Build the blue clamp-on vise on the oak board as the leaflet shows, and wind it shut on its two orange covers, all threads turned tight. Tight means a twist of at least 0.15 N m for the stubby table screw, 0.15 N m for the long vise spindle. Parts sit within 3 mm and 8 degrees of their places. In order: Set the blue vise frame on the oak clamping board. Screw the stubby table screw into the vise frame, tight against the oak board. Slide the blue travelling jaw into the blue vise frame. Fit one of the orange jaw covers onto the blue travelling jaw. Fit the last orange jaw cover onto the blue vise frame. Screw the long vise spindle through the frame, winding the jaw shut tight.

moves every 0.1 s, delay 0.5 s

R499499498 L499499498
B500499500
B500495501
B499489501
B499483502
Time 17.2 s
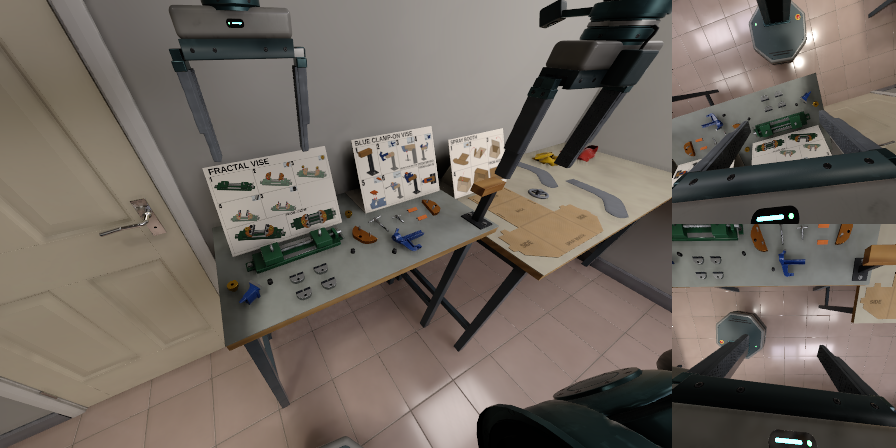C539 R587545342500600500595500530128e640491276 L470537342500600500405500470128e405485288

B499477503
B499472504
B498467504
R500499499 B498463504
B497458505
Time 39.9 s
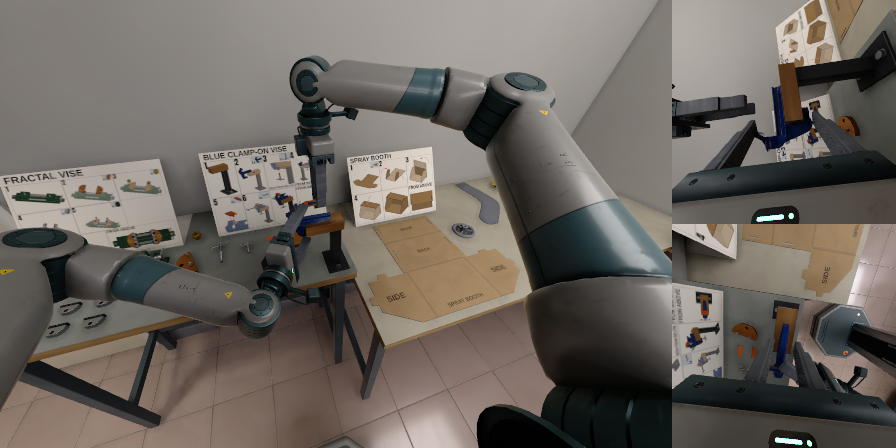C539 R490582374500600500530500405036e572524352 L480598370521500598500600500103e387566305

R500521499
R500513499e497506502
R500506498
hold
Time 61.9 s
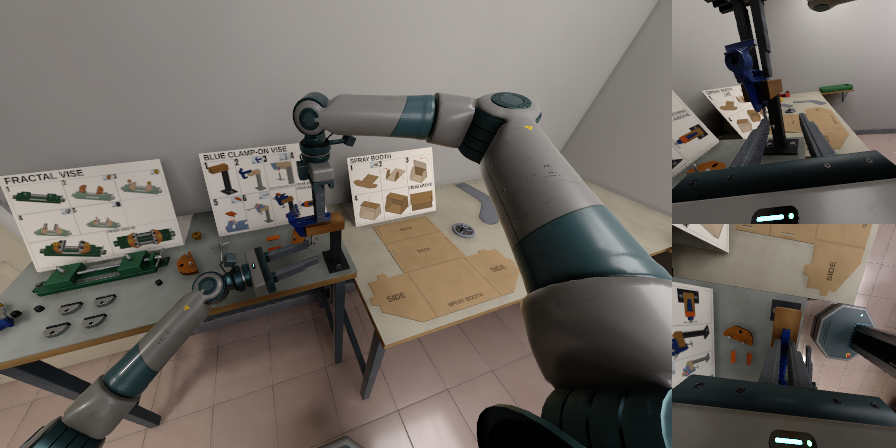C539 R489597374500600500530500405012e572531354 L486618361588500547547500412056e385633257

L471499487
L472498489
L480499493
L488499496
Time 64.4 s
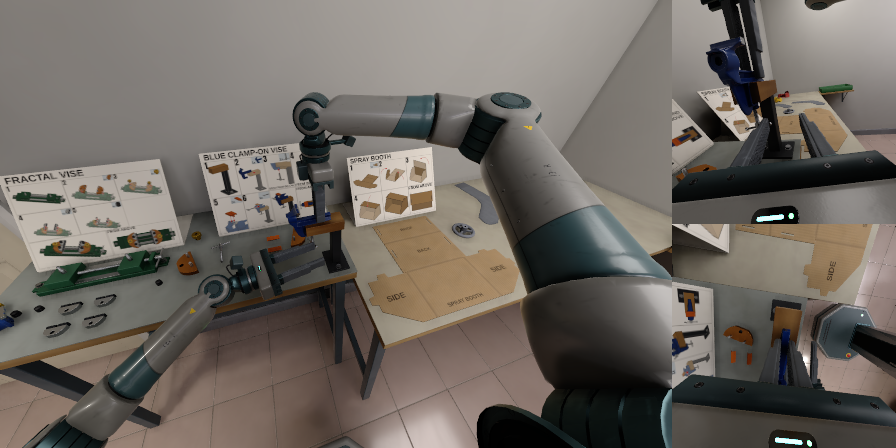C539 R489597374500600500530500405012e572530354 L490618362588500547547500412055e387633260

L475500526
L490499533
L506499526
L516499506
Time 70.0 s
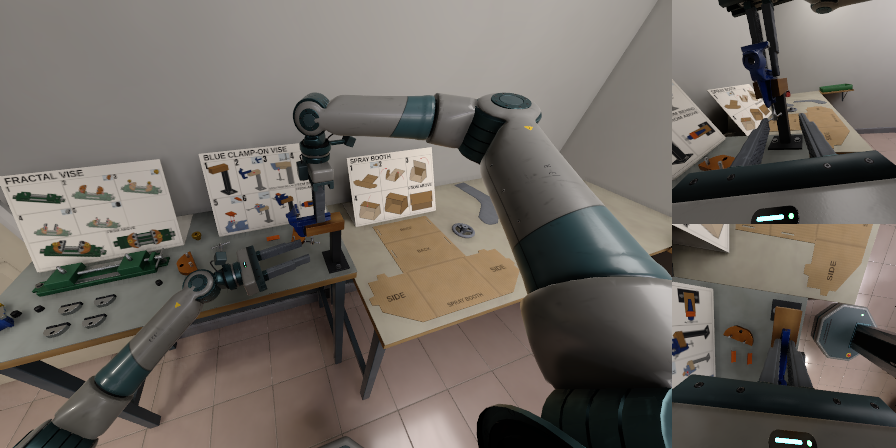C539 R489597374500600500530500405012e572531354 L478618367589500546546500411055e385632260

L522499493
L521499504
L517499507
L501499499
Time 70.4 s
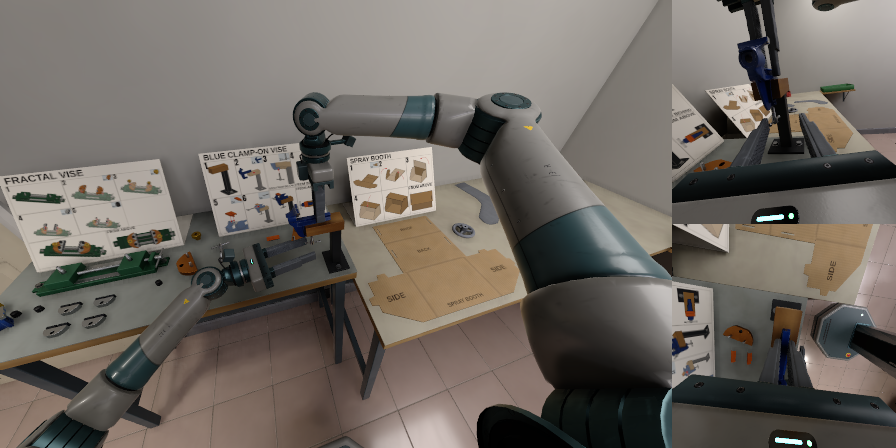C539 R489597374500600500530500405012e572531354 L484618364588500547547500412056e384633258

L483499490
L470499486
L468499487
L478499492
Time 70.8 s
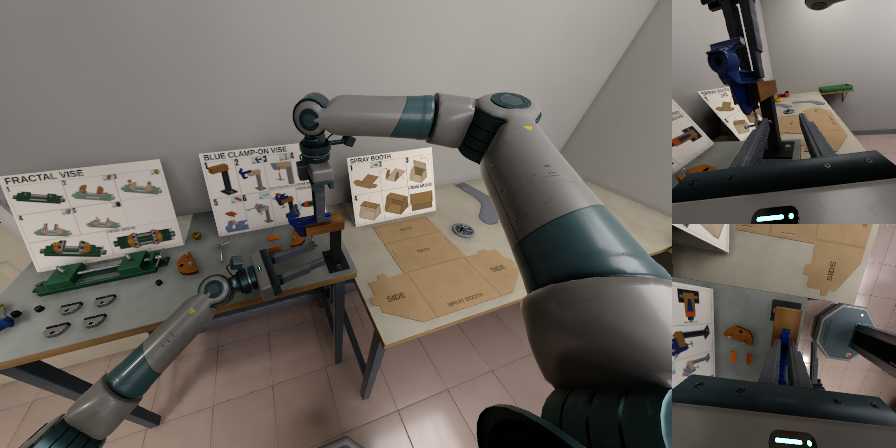C539 R489597374500600500530500405012e572530354 L490618362588500547547500412055e386633260

hold
L497499498
hold
hold
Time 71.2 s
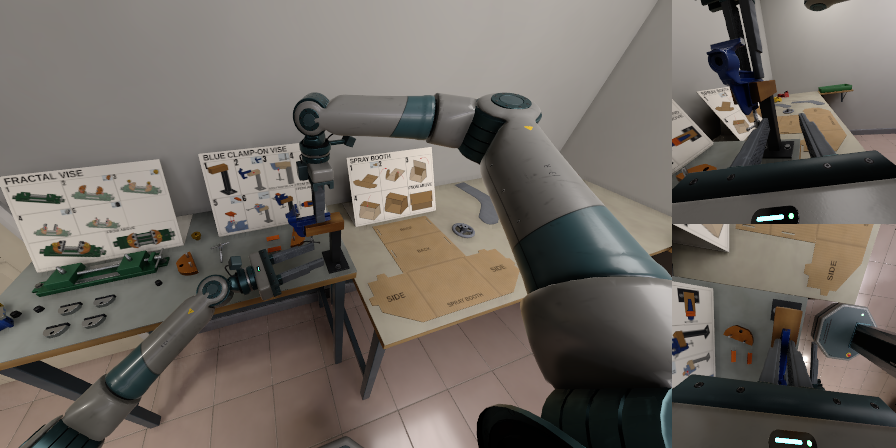C539 R489597374500600500530500405012e572531354 L485618360588500547547500412055e382633255

L491499516
L486499530
L493499535
L507499526
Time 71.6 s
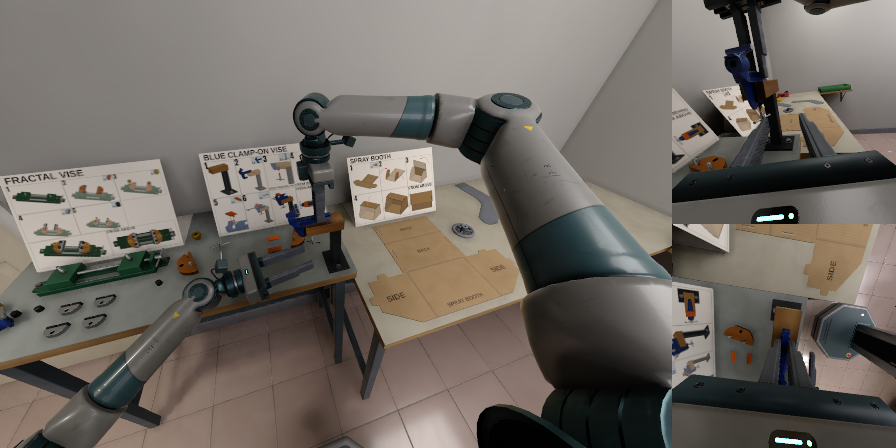C539 R489597374500600500530500405012e572531354 L481618358589500546546500411055e381633253

L516499506
L518499489
L517499475
L518499471
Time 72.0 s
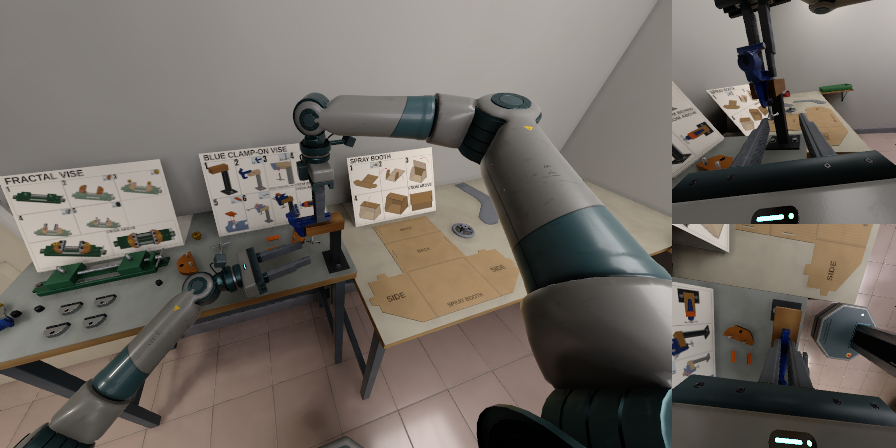C539 R489597374500600500530500405012e572531354 L478618366589500546546500411055e384632258

L520499480
L522499493
L521499503
L517499506
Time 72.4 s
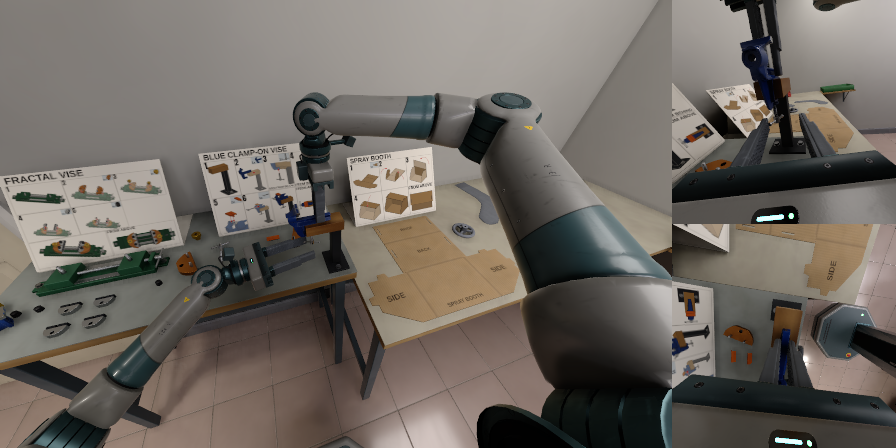C539 R489597374500600500530500405012e572531354 L483618365588500547547500412056e385632259

L501500499
L483499491
L470499486
L466499490
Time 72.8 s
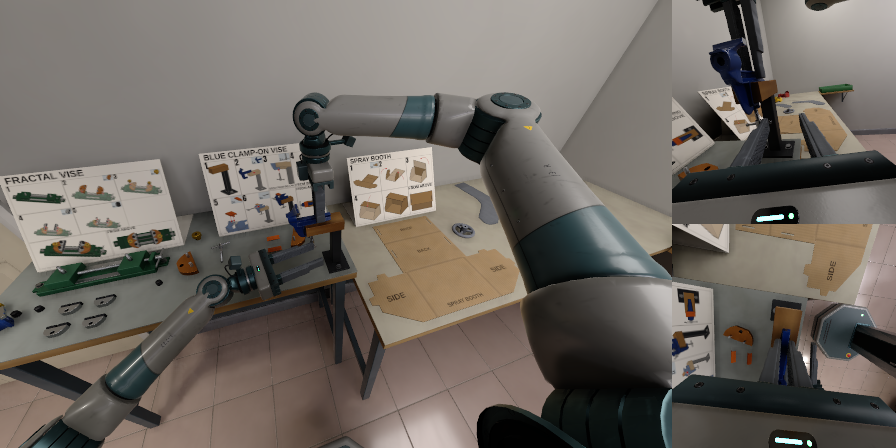C539 R489597374500600500530500405012e572530354 L489618362588500547547500412055e386633259

L469499508
L474500526
L490499532
L506499526
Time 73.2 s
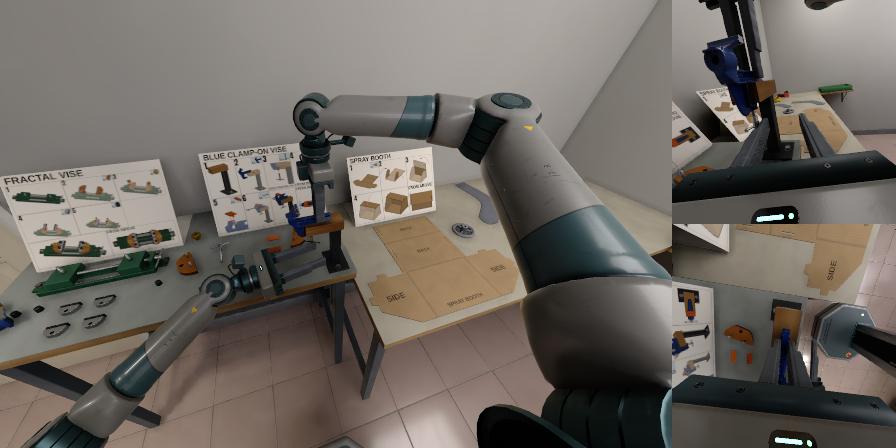C539 R489597374500600500530500405012e572531354 L487618360589500547547500411055e384633257

L517498506
L519499488
L518499475e492500490
L518499471e491500489
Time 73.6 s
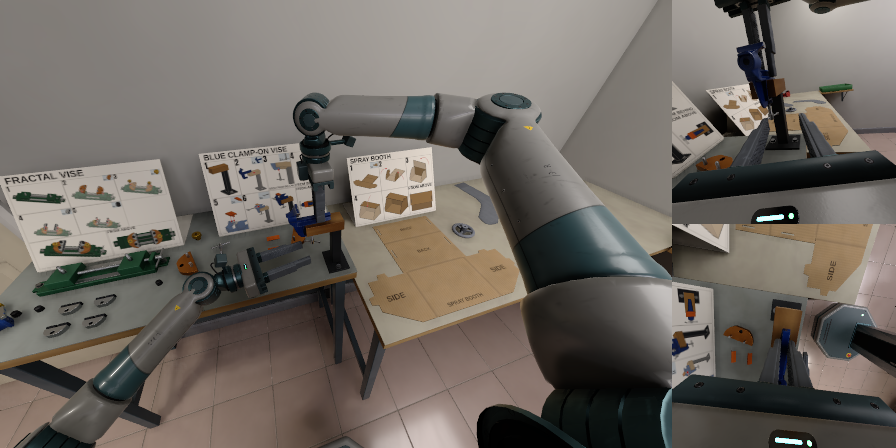C539 R489597374500600500530500405012e572531354 L478618366589500546546500411055e384632258

L519499481e497500497
L521499493
L521499504
L517499506
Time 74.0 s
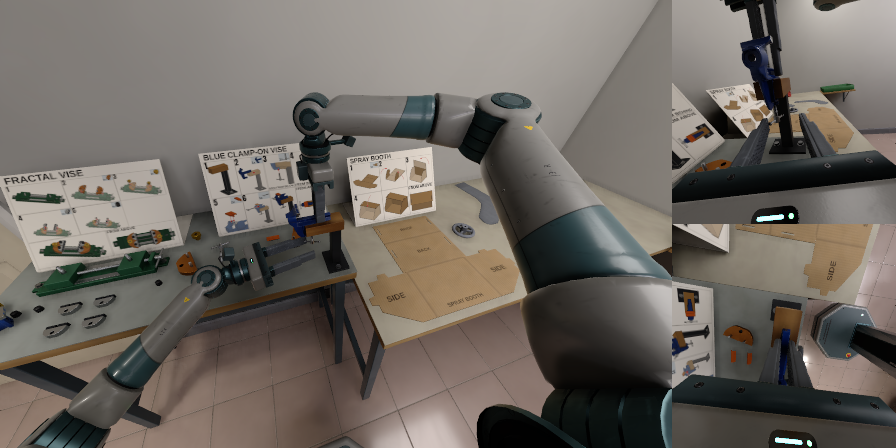C539 R489597374500600500530500405012e572531354 L483618365589500547547500411056e385632259

L501500499
L483499491
L470499486
L468499488
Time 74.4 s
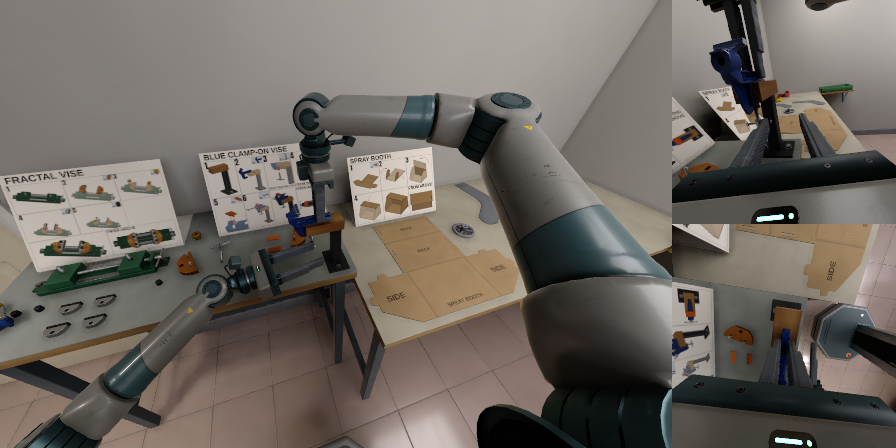C539 R489597374500600500530500405012e572530354 L489618362588500547547500412056e385632259

L475499496
L483499506
L487499517
L489499524
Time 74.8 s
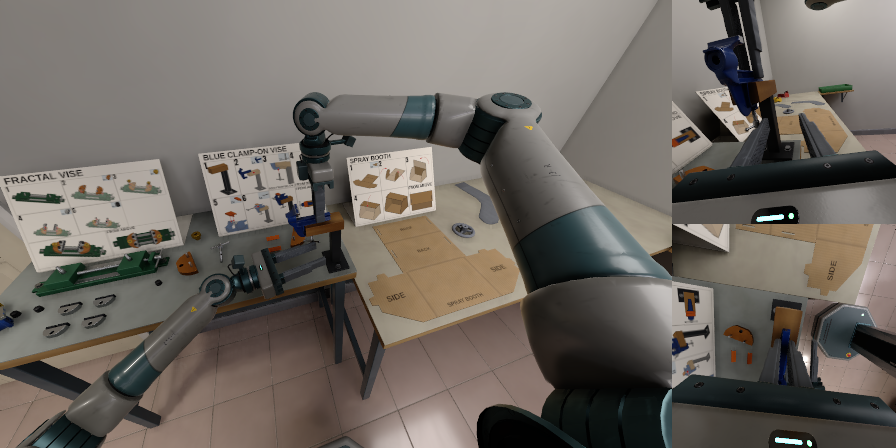C539 R489597374500600500530500405012e572531354 L487618360588500547547500412055e383632257

L497499520
L508499508
L517499490
L520499476
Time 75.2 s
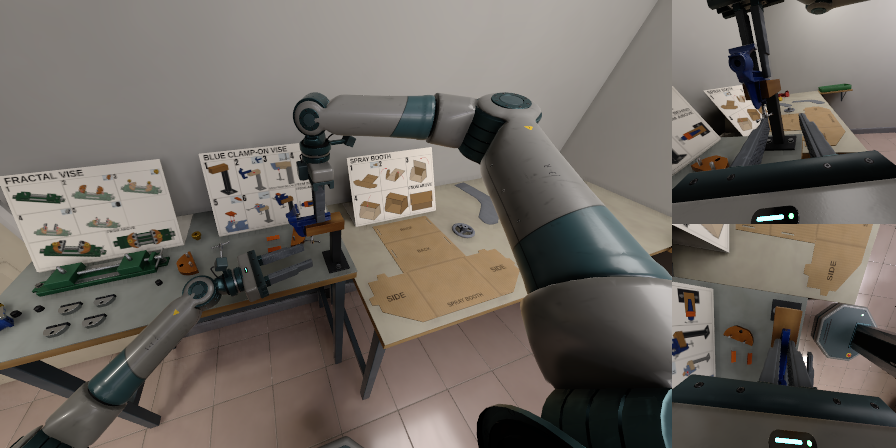C539 R489597374500600500530500405012e572531354 L480618361589500546546500411055e381632255

L519499473
L519499477
L518499489
L514500498
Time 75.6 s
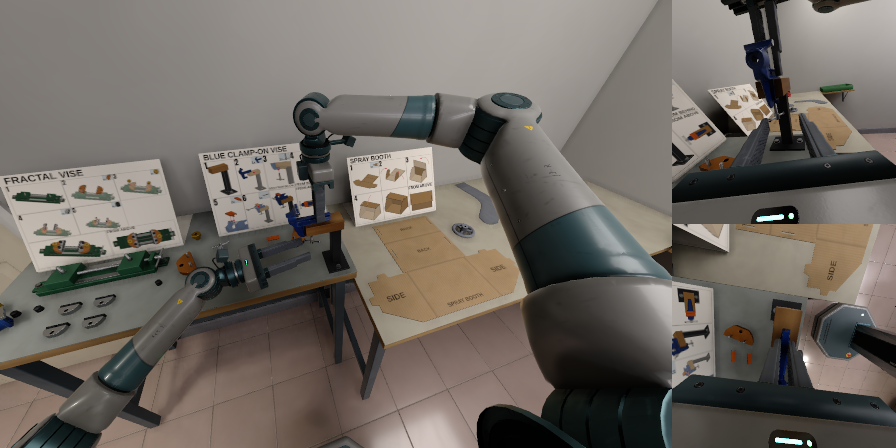C539 R489597374500600500530500405012e572531354 L480618365589500546546500411056e383632258

L511500502
L508500503
hold
L503499501
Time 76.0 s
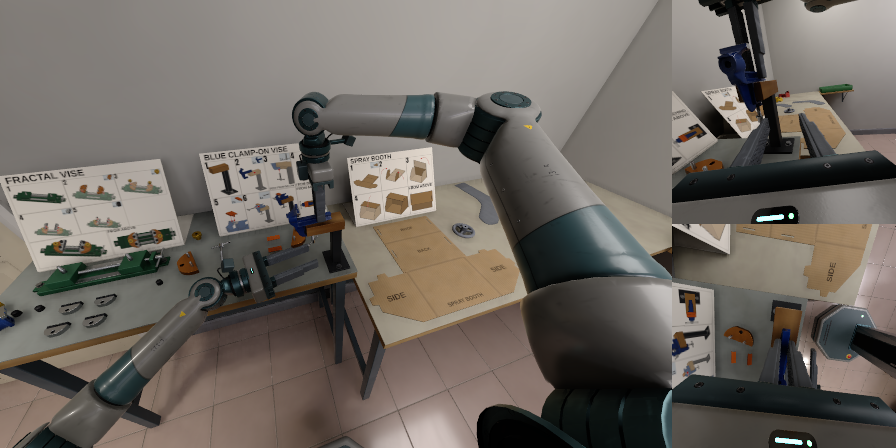C539 R489597374500600500530500405012e572530354 L486617358588500547547500412055e382632256

L501499500
hold
hold
hold
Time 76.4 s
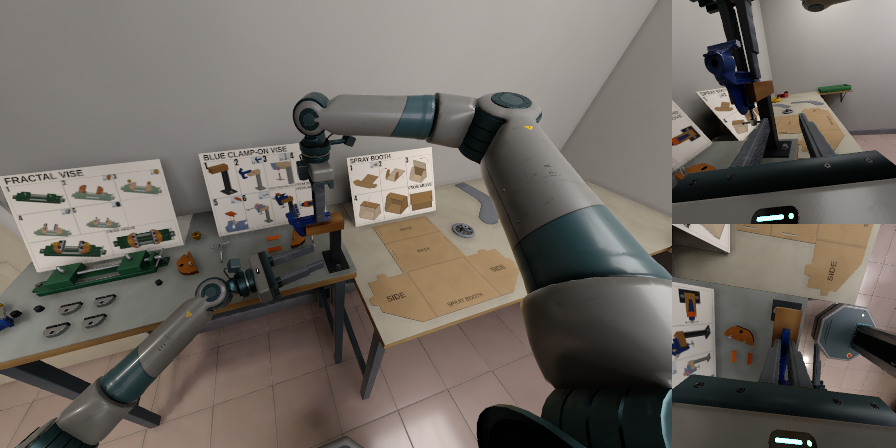C539 R489597374500600500530500405012e572530354 L488618359589500546546500411055e383632257

L501499500
L502499500
L503499501
L505499501
L505499502
L504499501
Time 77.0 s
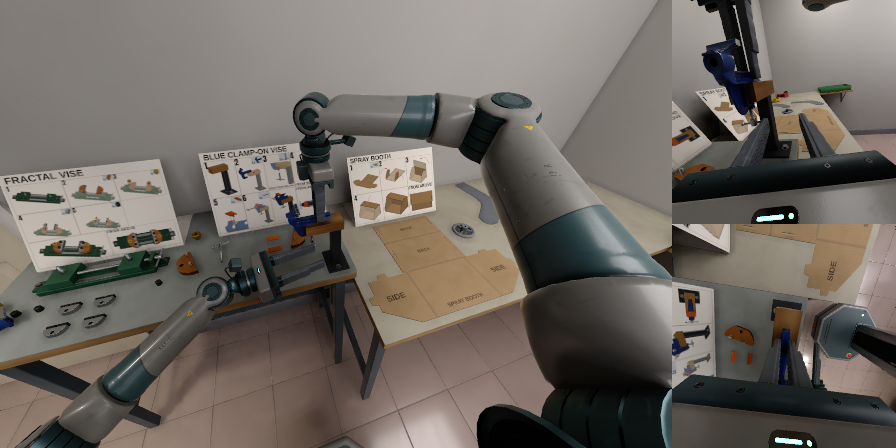C539 R489597374500600500530500405012e572530354 L489618359589500546546500411055e383632257

hold
hold
hold
L502499500
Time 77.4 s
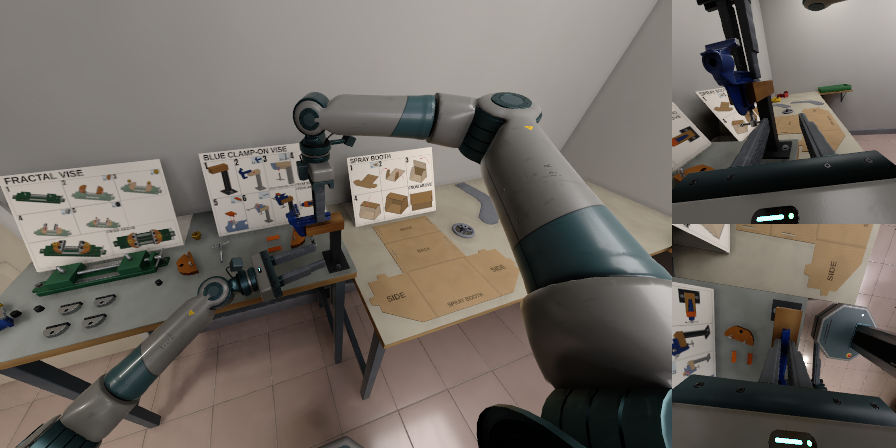C539 R489597374500600500530500405012e572530354 L490618360589500546546500411055e384632258

L503499500
L504499501
L504499501
hold
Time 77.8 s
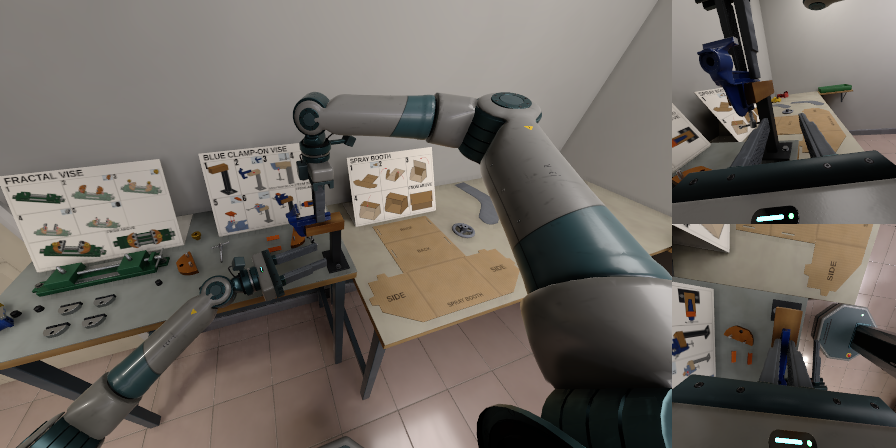C539 R489597374500600500530500405012e572530354 L490618360589500546546500411055e384632259

hold
L501499499
hold
hold
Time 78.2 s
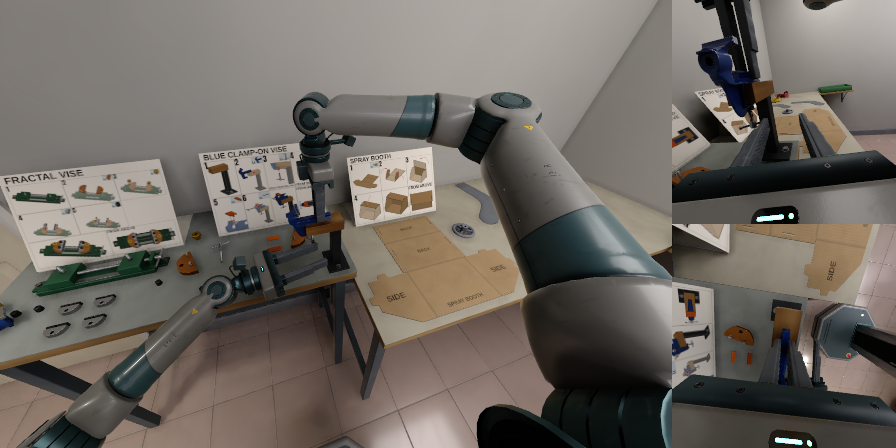C539 R489597374500600500530500405012e572530354 L491618361588500547547500412055e385632259

L502499500
L504499500
L505499501
L506499501
hold
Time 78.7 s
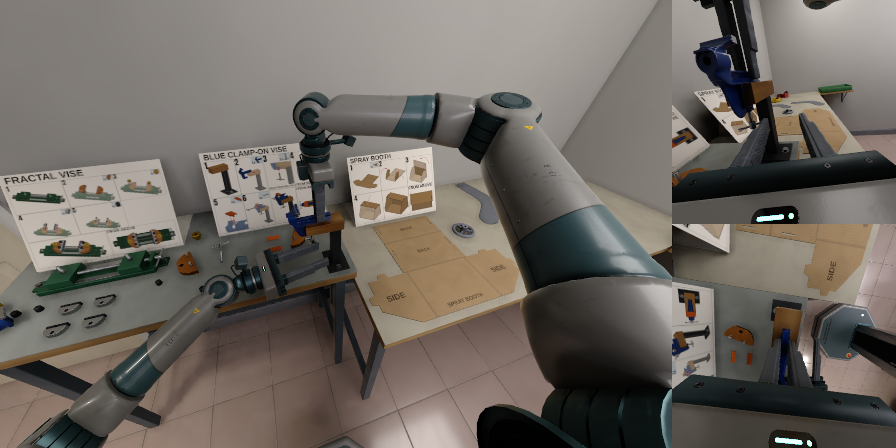C539 R489597374500600500530500405012e572530354 L491618361588500547547500412055e385632260

hold
hold
hold
L502499500
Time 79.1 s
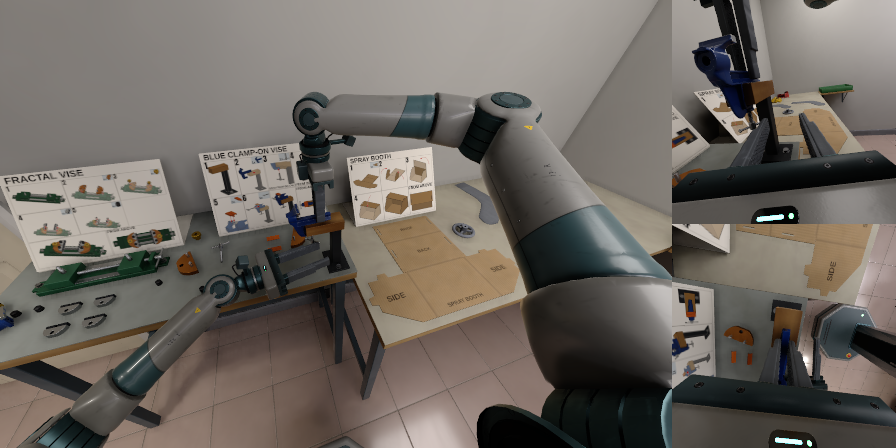C539 R489597374500600500530500405012e572530354 L492618361588500547547500412056e386632260

L500499502
L494499500
L487499496
L478499492
L473499488
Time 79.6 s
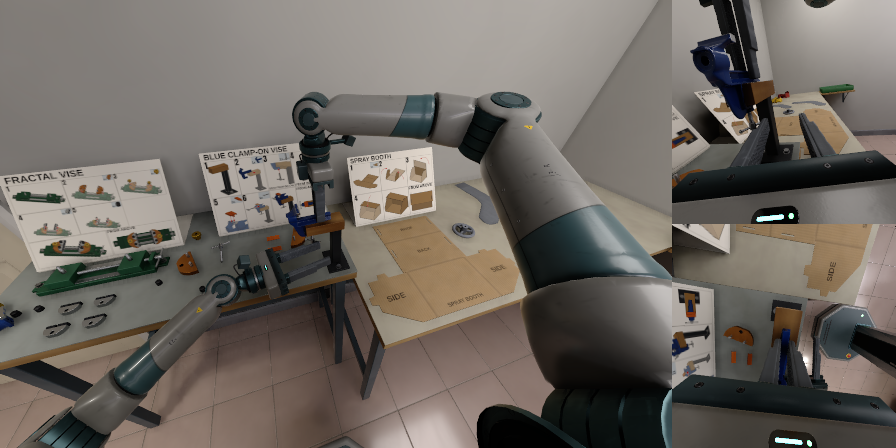C539 R489597374501600500530500405012e572530354 L493618362588500547547500412056e386632261

L474500489
L478499492
L484499500
L489499507
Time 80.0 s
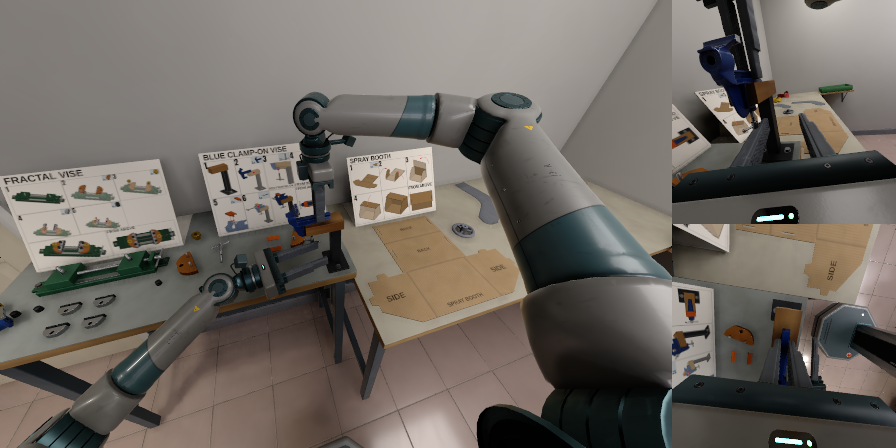C539 R489597374499600500530500405012e572531354 L489617361589500546546500411055e384632259

L489499518
L489499524
L497499520
L508499508
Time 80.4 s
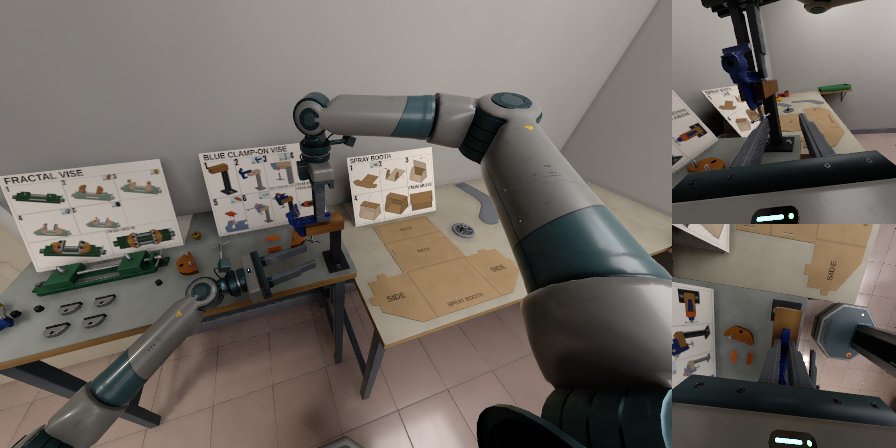C539 R489597374500600500530500405012e572531354 L481618359589500546546500411055e381632254

L517499490
L520499476
L518499473
L519499477
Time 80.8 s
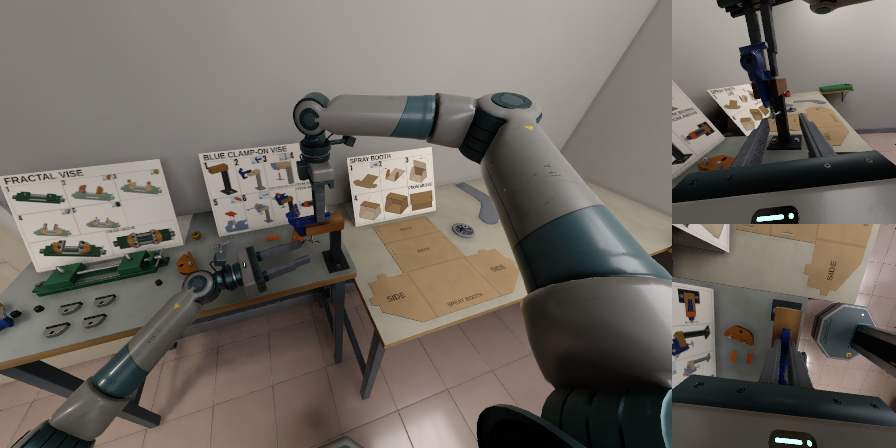C539 R489597374500600500530500405012e572531354 L478618365589500546546500411055e383632258

L518499488
L516500497
L512500502
L511500504
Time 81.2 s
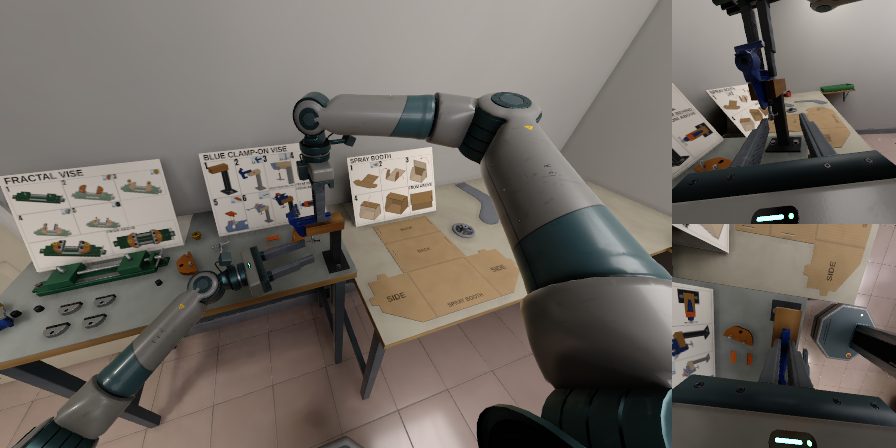C539 R490597374501600500530500405012e572530354 L483618361588500548548500412056e382632256

hold
hold
hold
hold
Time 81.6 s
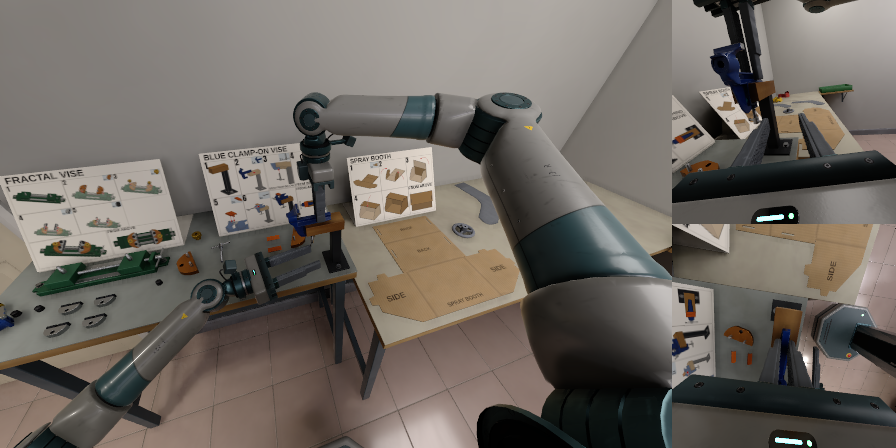C539 R489597374500600500530500405012e572531354 L487617358588499547547500412054e382632256

R499498499 L503500502
R499496499500500500532 L498500499
L488500494
L478499489
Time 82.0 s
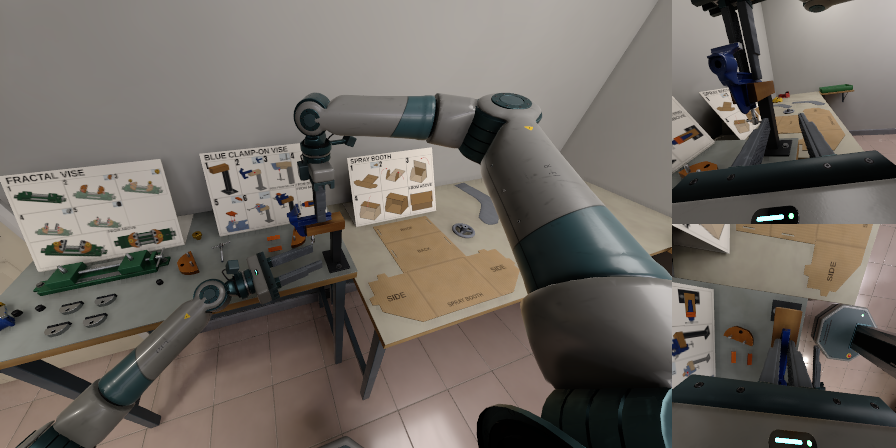C539 R490597375500600500530500405012e572531355 L487618359588499548548500412053e383633256

L471497485500497500500
L470494483500494500500
R501496497 L476491486500492501500
R501495498 L484489490500492501500
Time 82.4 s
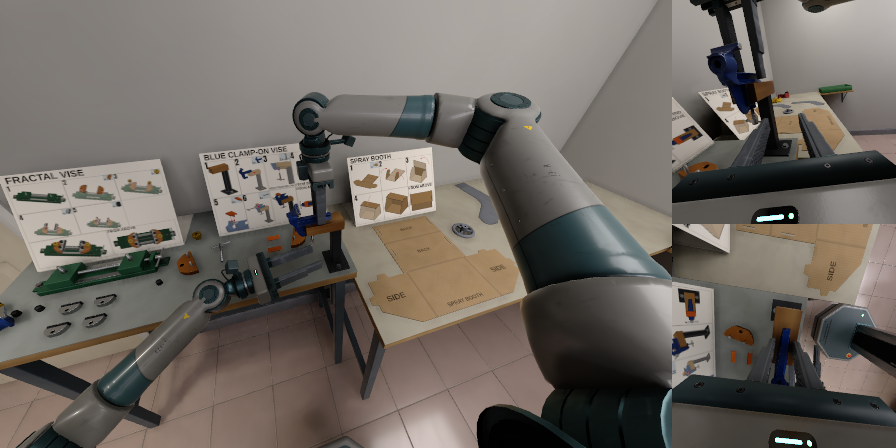C539 R489597374500600500530500405044e572530354 L486618358588499547547500412055e382633255

R501494499 L490487494500491500500e474476497
R501494500 L492486495500491500500
R500494499 L493485495500492500500e476474501
R500494499 L493484494500492500500e486486497
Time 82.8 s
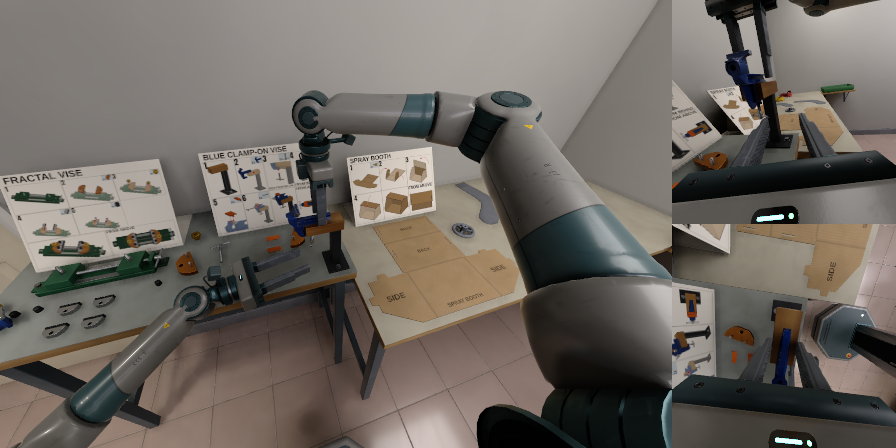C539 R489596374500600500530500405044e572530354 L477616353586500551551500414055e375630247

R500493498 L496483492500493499500e502507490
R501492499 L496482493500492499500e516524483
R501482499 L494478492500488500500
R501470499 L488474493501482500500
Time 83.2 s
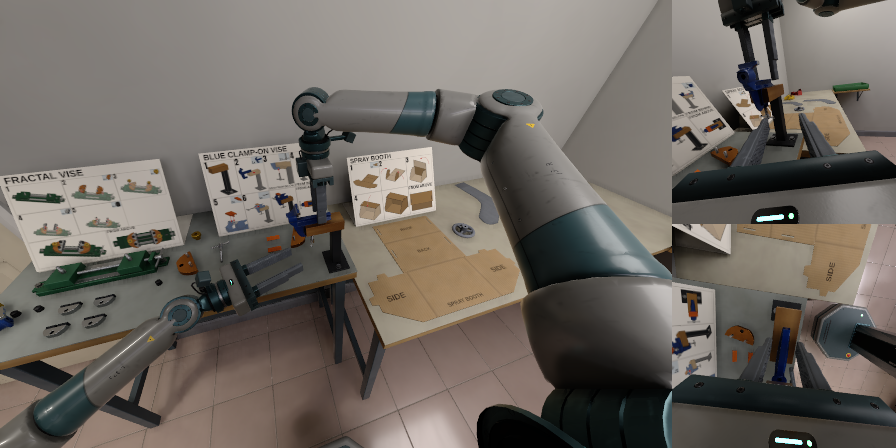C539 R489595374500600500530500405044e572529354 L473612352580500560560500420055e366621246

R501460499 L483475494500479500500e565561470
R501456498 L485483496e549542480
R501460499 L490491498500491500500e528522491
R500473499 Le510507498
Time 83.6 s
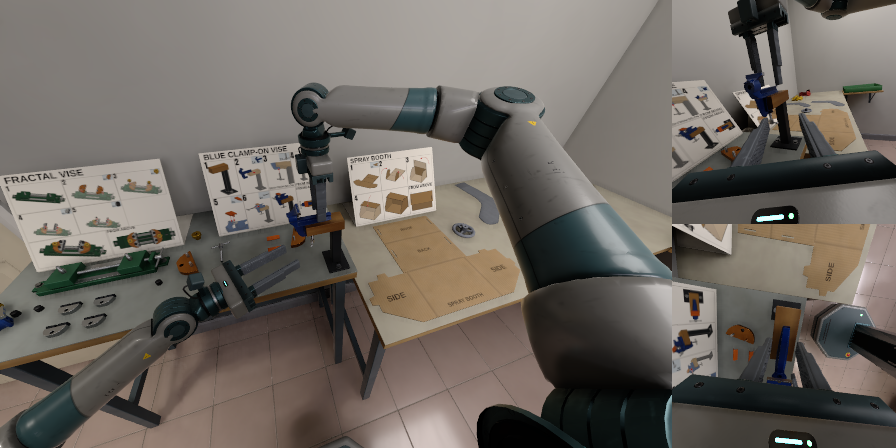C539 R489592374500600500530500405044e572528353 L472607349575500567567500425055e370627241

hold
hold
hold
hold
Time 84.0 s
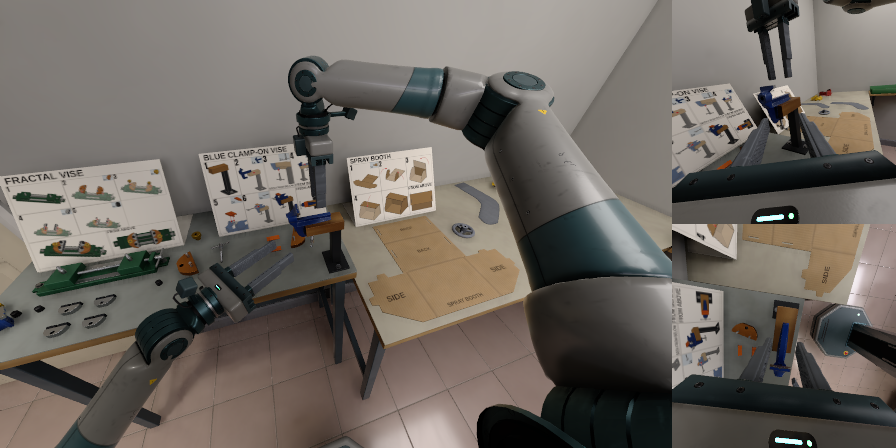C539 R489579374500600500530500405044e570522352 L467601348562500579579500438055e386643233

hold
hold
L501500499
hold
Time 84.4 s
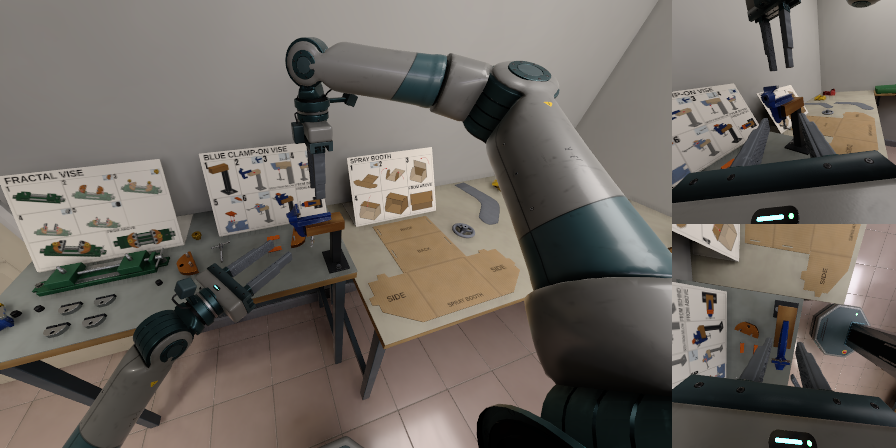C539 R489576374500600500530500405044e570520351 L467601348561500579579500439055e387643233

hold
L501499499
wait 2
B501501502
B505507509
B511517520
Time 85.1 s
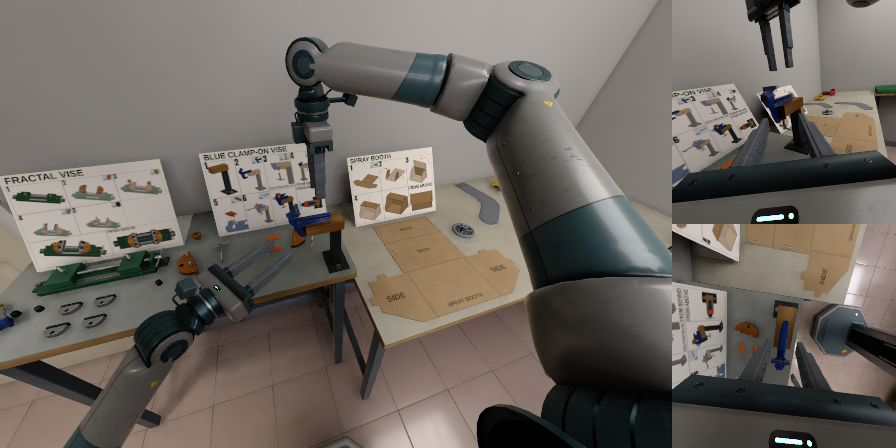C539 R489576374500600500530500405044e570520351 L467601348561500579579500439055e387644233

B517528532
B522537542
L494500499500500499500 B527545552
B530551560
B532555565
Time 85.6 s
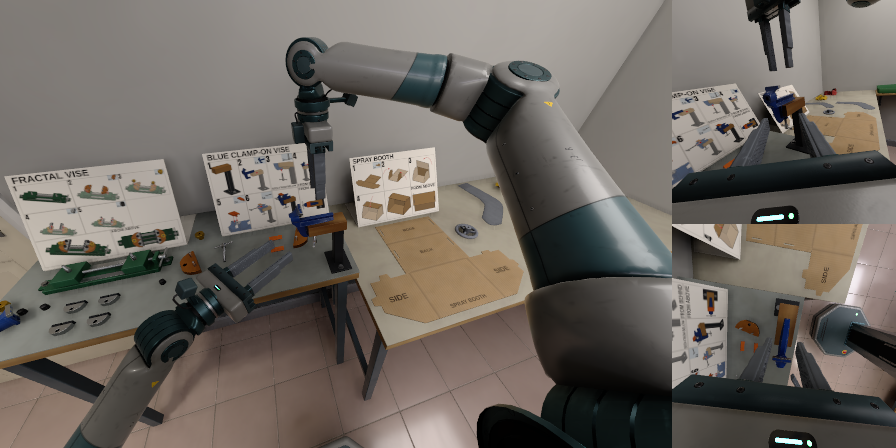C539 R488576374500600500530500405044e568520352 L466600348561500579579500439055e385644233

B533558568
B534559569
L500499498 B533558568
B531555564
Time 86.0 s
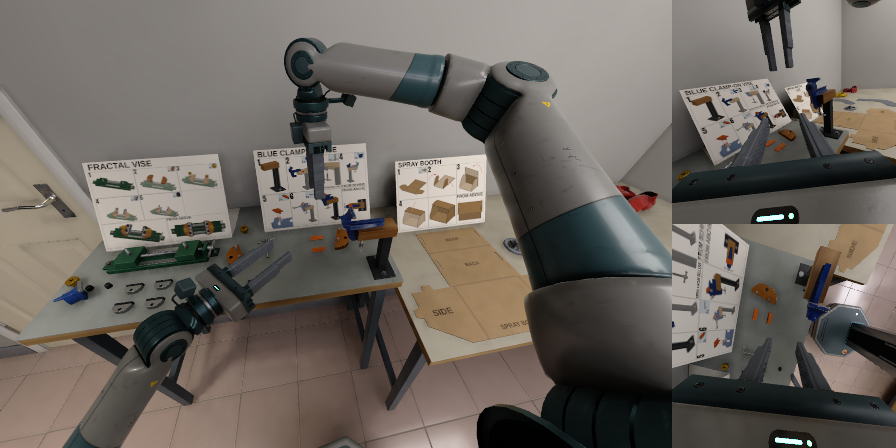C539 R488576374500600500530500405044e569520351 L467601348561500580580500439055e386643232

B529550558
B525543551
B521534542
B515525530
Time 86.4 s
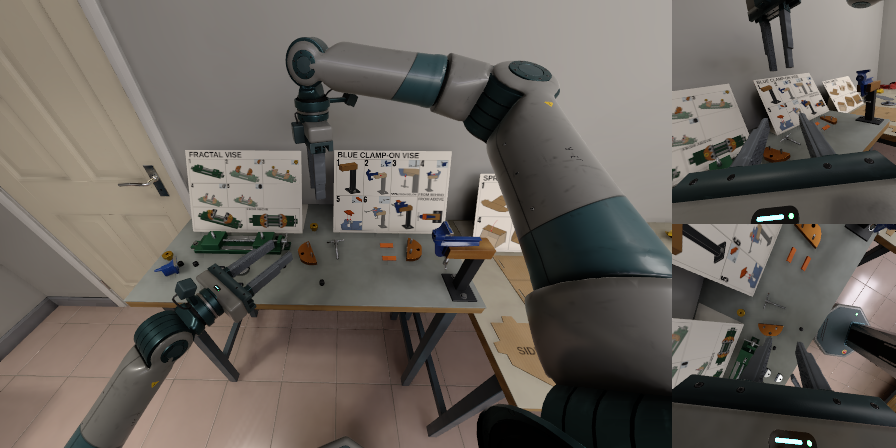C539 R489576374500600500530500405044e570520351 L467601348561500579579499439055e387644232

B509515518
hold
hold
hold
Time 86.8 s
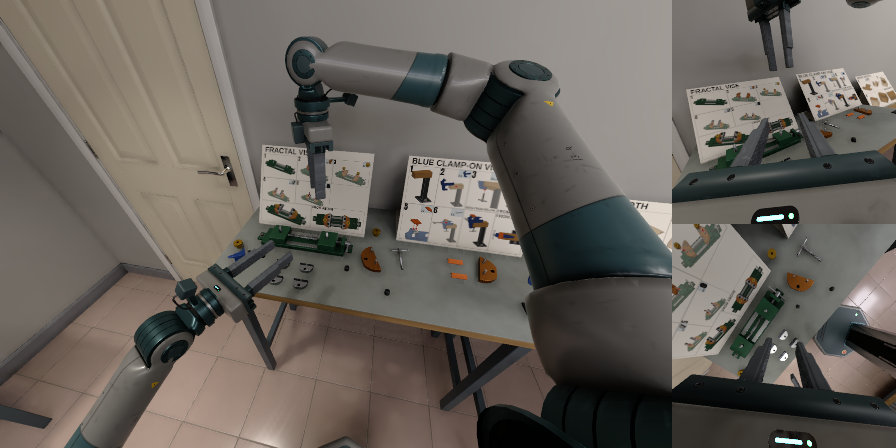C539 R490576373501600500530500405044e572519351 L468601348561500579579499439055e389644232

hold
hold
hold
hold
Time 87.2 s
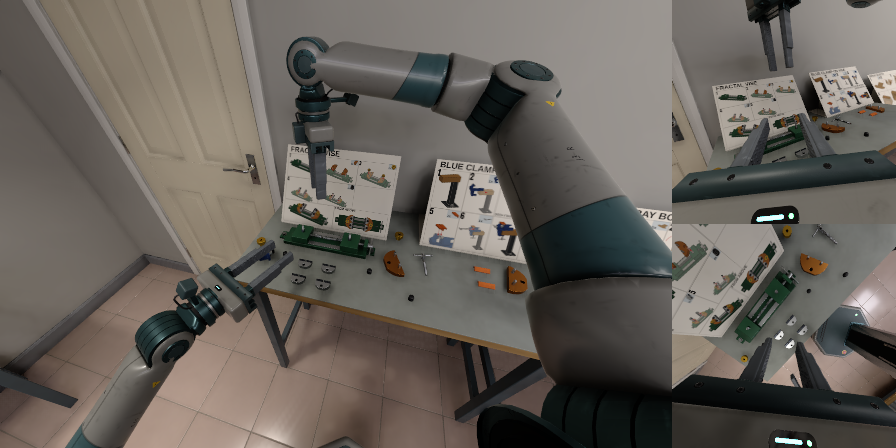C539 R490576374501600500530500405044e571520351 L468601348561500579579500439055e388644233

hold
hold
hold
hold
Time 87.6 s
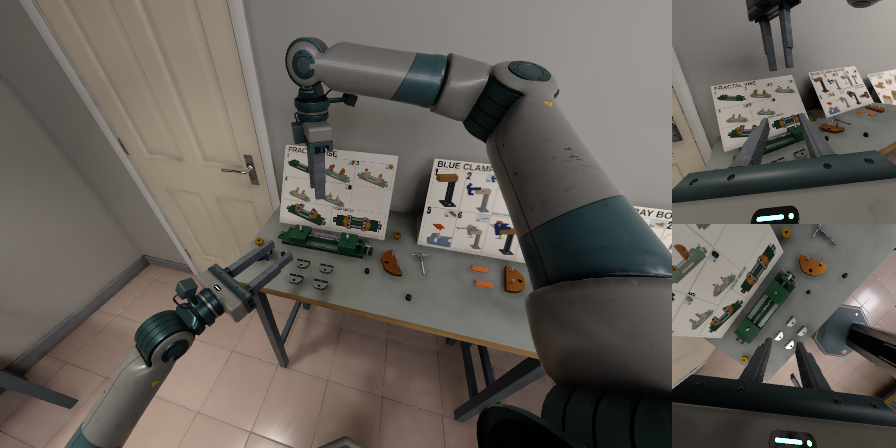C539 R489576374500600500530500405044e570520351 L467601348561500579579499439055e387644233

R488510500500500499500
R475522501501500498500
R460535501501499496500
R450542502502499496500
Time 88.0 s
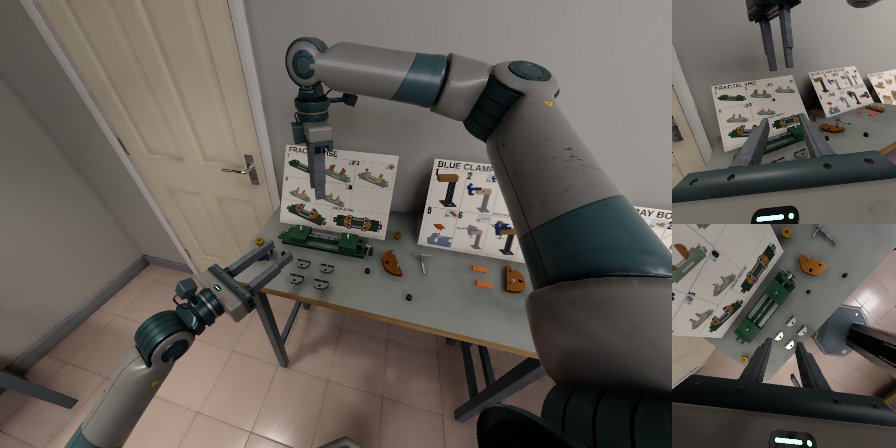C539 R489576374500600500530500405044e570520351 L467601348561500579579500439055e387644233

R446546502502499495500
R445548503502499495500
R446547502502499496500e432526499
R445547503502499496500e431527494
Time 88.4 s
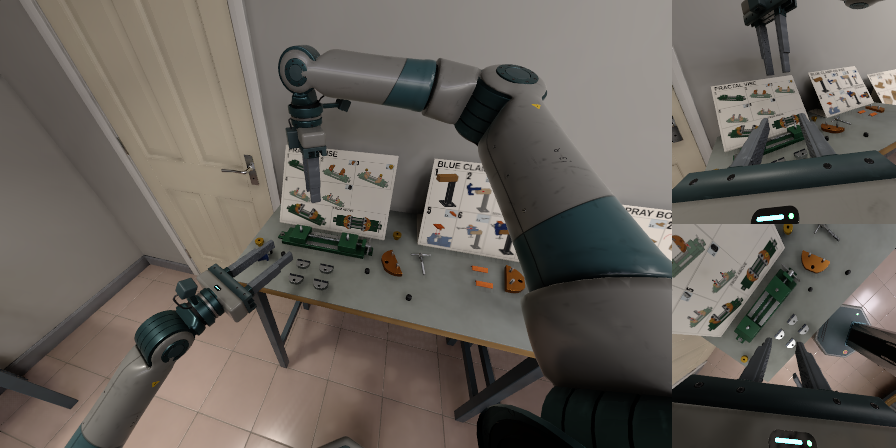C539 R483581375502600501530500405044e563522353 L467601348561500580580500439055e387644233

R445547503502499496500e430528489
R446548503502499496500e427532485
R447546503502499496500e429532479
R450544503502499496500
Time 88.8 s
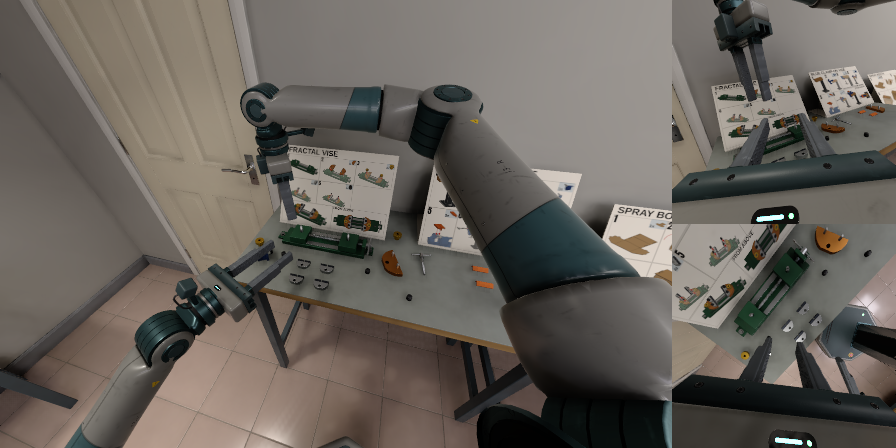C539 R465597376509600502531499405044e542530354 L467601348561500580580499439055e387644233

R460535502
R472525501502500498500
R484513501
R492507500
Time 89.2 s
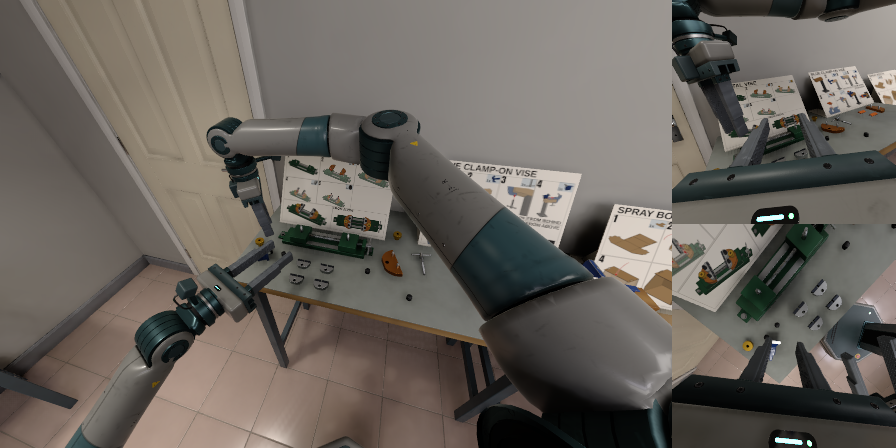C539 R447613377514599503532498405044e519539349 L467601348561500580580499439055e388644233

hold
hold
hold
hold
